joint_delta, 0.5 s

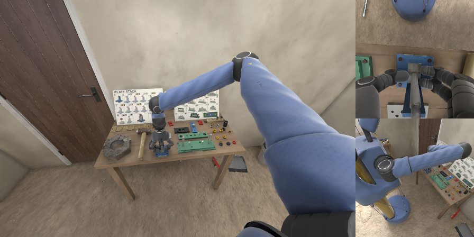R joints 101 24 -116 112 -65 1 93, 664 -40 825, 0 3 -100, 12 99 3, 23, tips 0 -24 158, 15 21 161, -15 21 161. Torso joints 672. Base. Head -14 38. Camera 141 -25 1500, 76 -19 -62, -24 -97 0

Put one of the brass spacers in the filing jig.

R500500500500500500500511t500496500i500506500m500506500 B500500500
